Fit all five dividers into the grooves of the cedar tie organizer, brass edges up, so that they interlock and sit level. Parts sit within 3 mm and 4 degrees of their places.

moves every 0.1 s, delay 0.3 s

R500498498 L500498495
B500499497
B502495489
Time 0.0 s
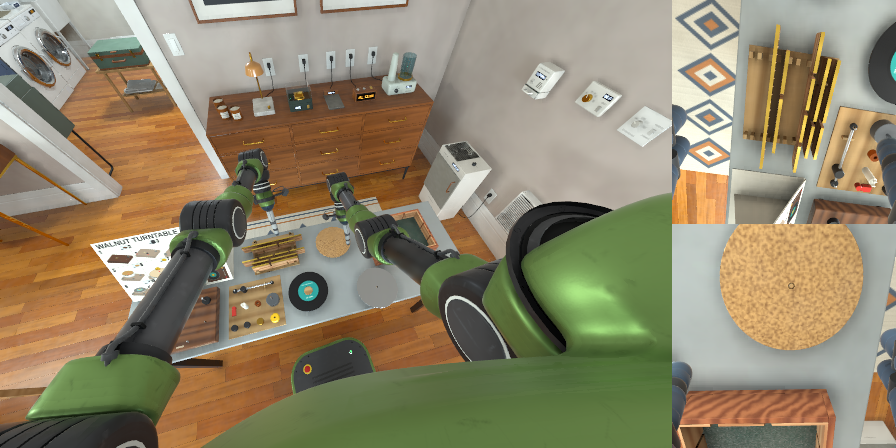C557 R504715386500600500467500594126t500425646i512574647m488574647e525628325 L435683378500600500533500406126t500575645i512426647m488426647e436597314

B504489478
B505483467
B506478457
B508473447
B509469438
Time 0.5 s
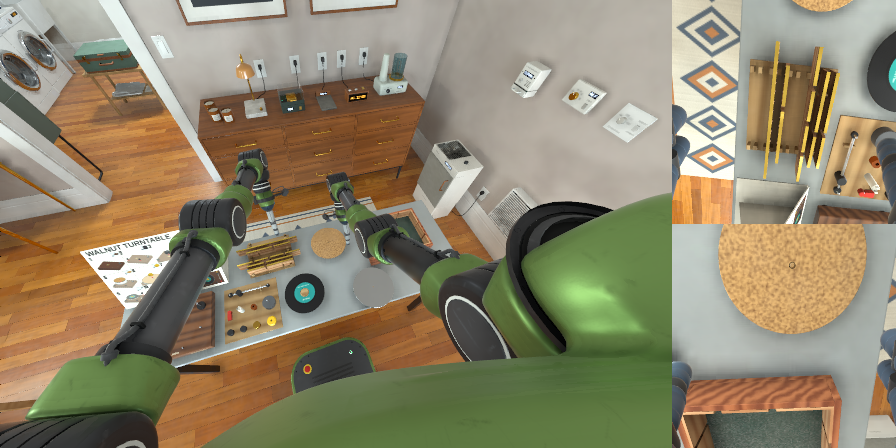C557 R505715386501600500467500594126t500425646i512574647m488574647e525628326 L435682379501600500533500406126t500575645i512426647m488426647e436597314

B510466431
B510463426
B511461422
B511459418
B511459417
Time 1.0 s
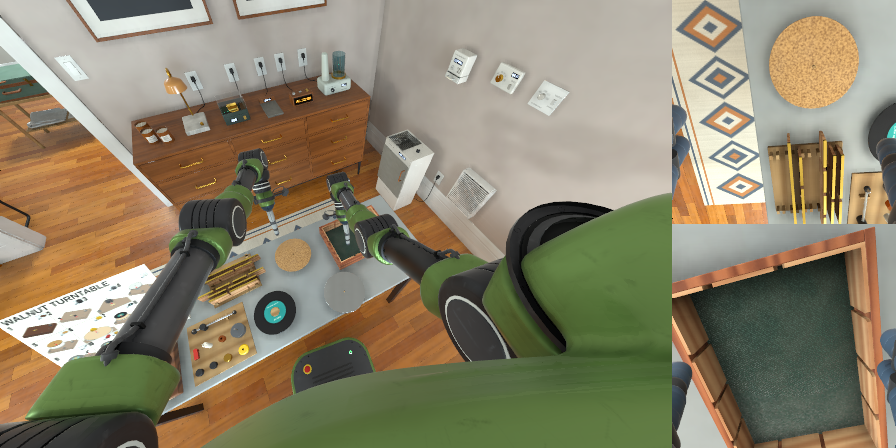C557 R505715386500600500467500594126t500425646i512574647m488574647e526628325 L435683378500600499533499406126t500575645i512426647m488426647e436596313

B510459417
B510460420
B510462423
B510464429
B509468435
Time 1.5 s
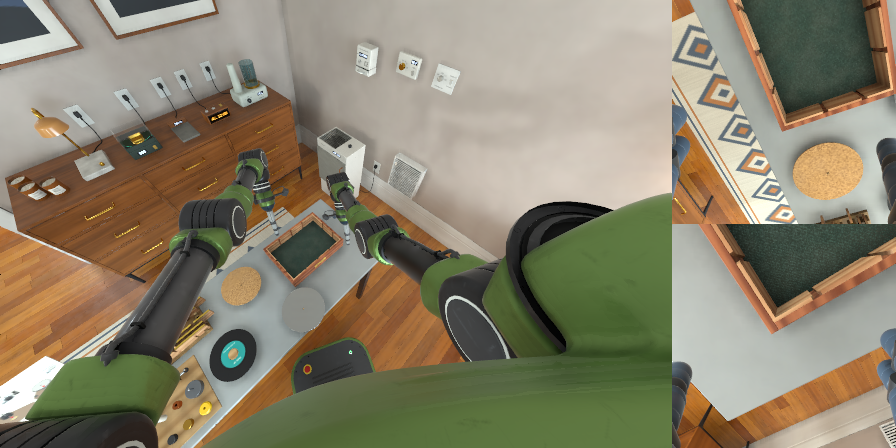C557 R504715385500600499467500594126t500425646i512574647m488574647e525629324 L435683378500600499533499406126t500575645i512426647m488426647e436596313

B508472443
B507477452
B506481462
B504487473
B503492484
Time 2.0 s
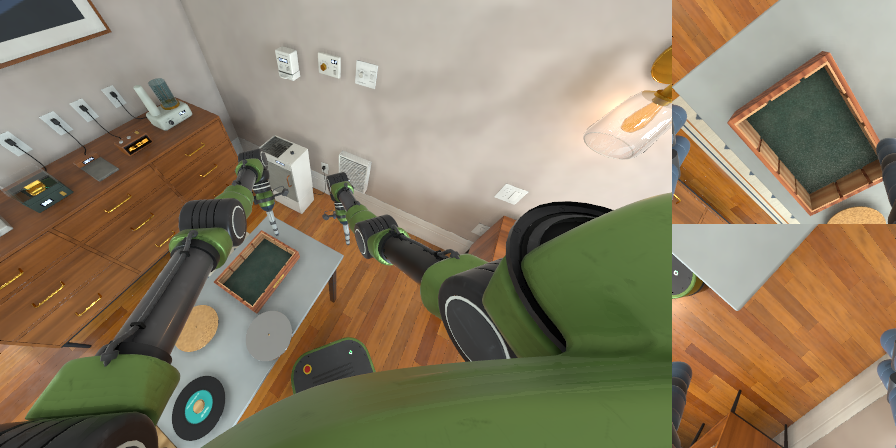C557 R504715385500600499467500594126t500425646i512574647m488574647e524628324 L434683378500600499533499406126t500575645i512426647m488426647e435596313

hold
hold
hold
hold
hold
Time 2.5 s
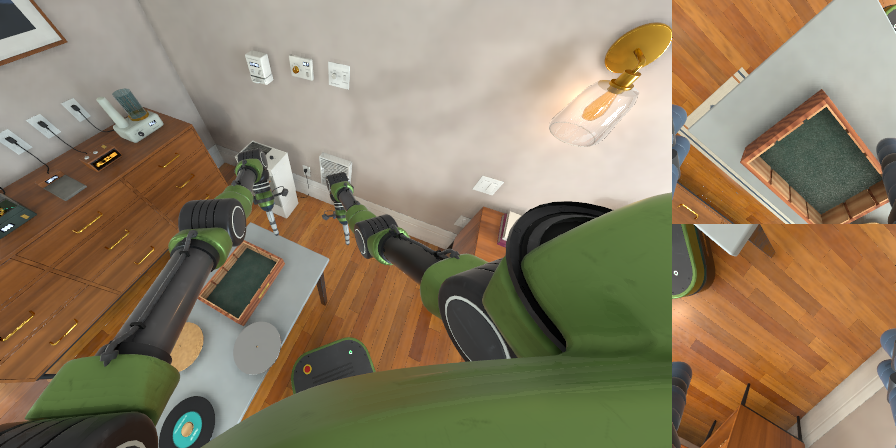C557 R504715385500600500467500594126t500425646i512574647m488574647e525628325 L434683378500600499533500406126t500575645i512426647m488426647e435596313

hold
L488505494501499500500t500493500i500507500m500507500e492508495
L472512490502497500500t500488500i500512500m500512500e484518490
L453521485503495500500t500489500i500511500m500511500e476529484
L444525482504494500500t500489500i500511500m500511500e472531479
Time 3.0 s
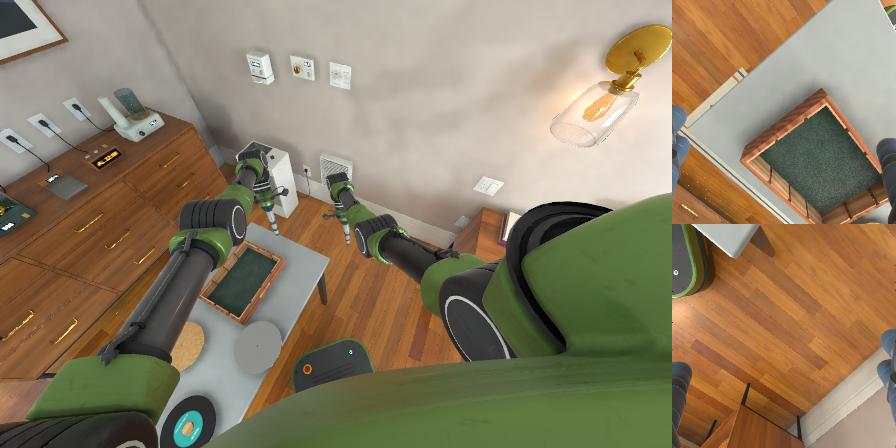C557 R504715386500600500467500594126t500425646i512574647m488574647e525628325 L434683378500600500533500406126t500573646i512428647m488428647e435597313

L439527477505493501500t500489500i500511500m500511500e470534478
L438527474505493501500t500489500i500511500m500511500e470531475
L438526470505493502500t500489500i500511500m500511500e471531473
L439526467504493502500t500489500i500511500m500511500e472527472
L441524464504492502500t500489500i500511500m500511500
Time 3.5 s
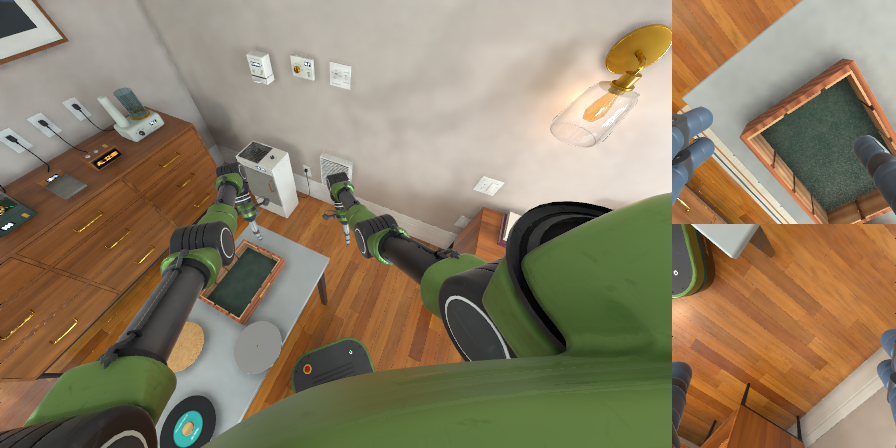C557 R505715386500600500467500594126t500425646i512574647m488574647e526628326 L411694372499600505541505409091t500555646i512447647m488447647e424612304

L442523461504492502500t500489500i500511500m500511500
L443521458504492502500t500489500i500512500m500512500
L445520455504492502500t500488500i500512500m500512500
L447518452503492502500t500488500i500512500m500512500
L450517449503492503500t500487500i500513500m500513500
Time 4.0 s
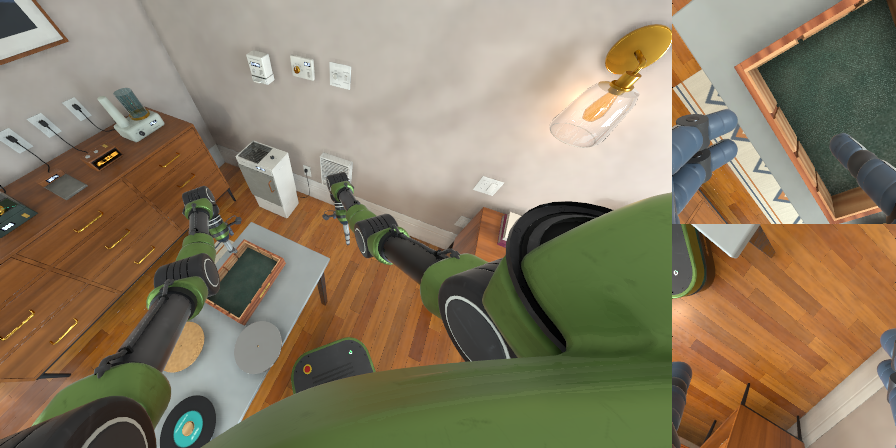C557 R504715386500600500467500594126t500425646i512574647m488574647e526628326 L385705357496599511551511415058t500538646i512463647m488463647e414625289

L452515446503493503500t500487500i500513500m500513500
L455514443502492503500t500494500i500505500m500505500
L457512440502492503500t500492497i500506498m500506498
L460511438502492503500t500495500i500504500m500504500
L463509436502492503500t500493498i500505499m500505499
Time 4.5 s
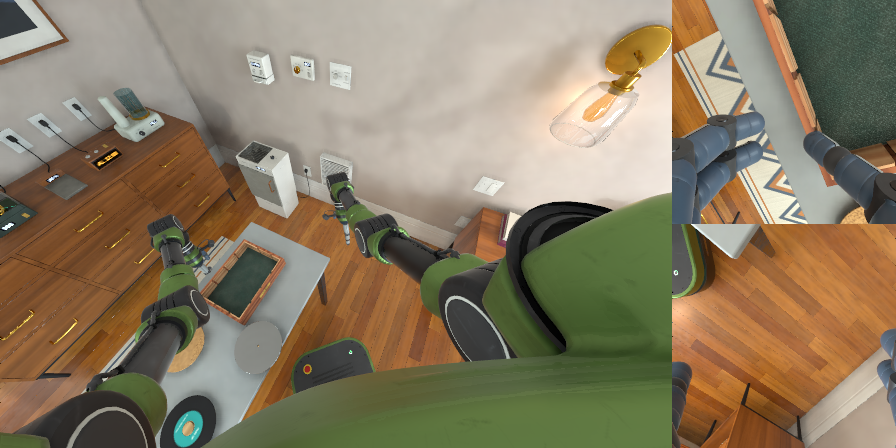C557 R505715386500600500467500594126t500425646i512574647m488574647e526628326 L365712338492599515559517421024t500521646i512480647m488480647e409634276

L466508436501492503500t500488496i500510497m500510497
L469507434500491503500t500499500i500501500m500501500
L472506432500491503500t500496499i500504499m500504499
L476505430500491503500t500506503i500497502m500497502
L478504429500491503500t500505502
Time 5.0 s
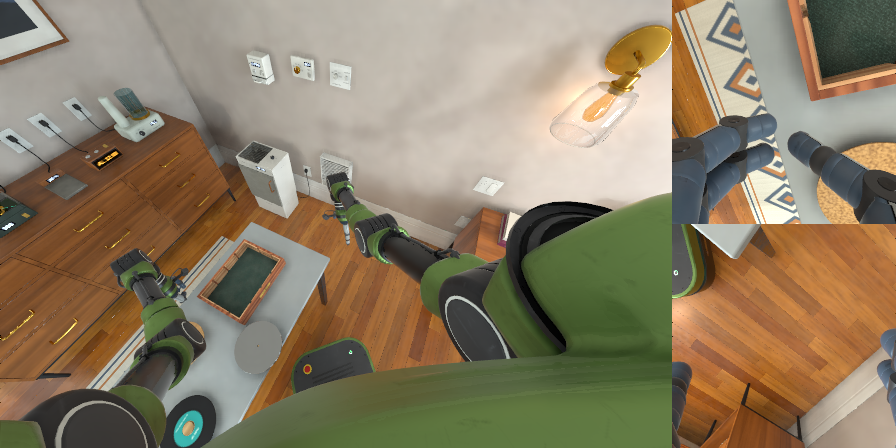C557 R505715386500600500467500594126t500425646i512574647m488574647e526628326 L346717308486598516569521430003t500509643i512489645m488489645e408644256

L481503429500491503500
L484503428500491502500
L488503428499491502500
L490503427498490502500
L492504427498490502500
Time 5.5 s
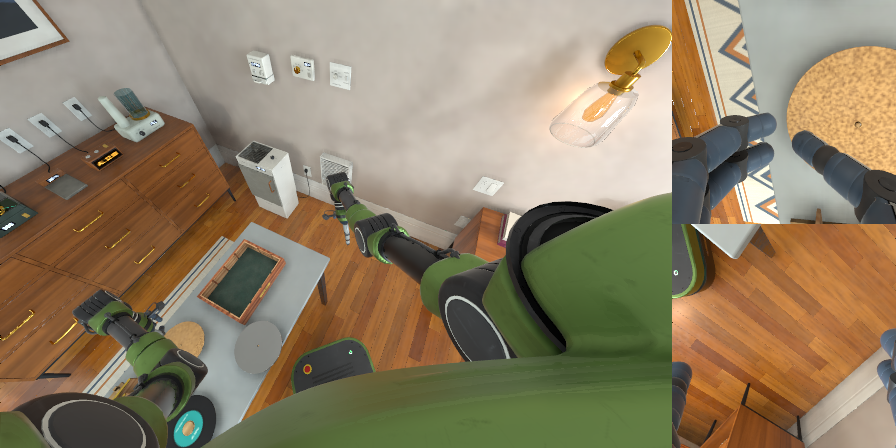C557 R505715386500600500467500594126t500425646i512574647m488574647e526628326 L337719280481597515576524439012t500515645i512486647m488486647e411648245

L495505427498490501500
L497506430498491501500
L500507435498491500500
L501507444498492500500
L501506456499494500500
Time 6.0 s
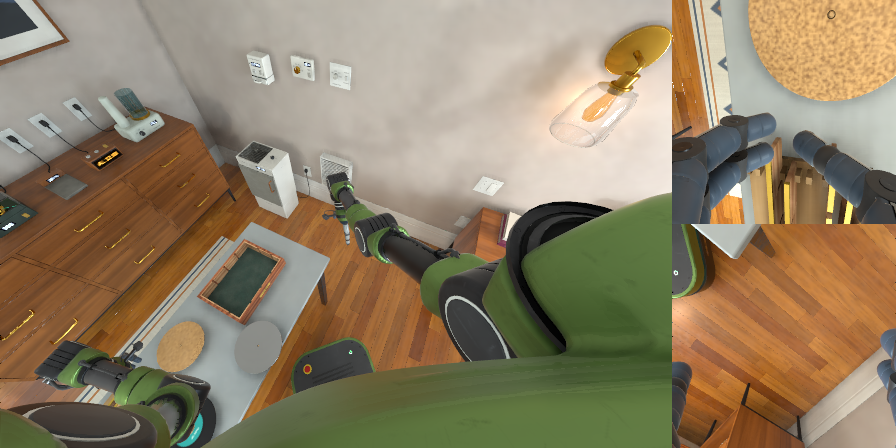C557 R504715386500600500467500594126t500425646i512574647m488574647e526628327 L333721249477597511583525451012t500515645i512486647m488486647e415651234

L501504473
L501501488499498500500
hold
L501499500
hold
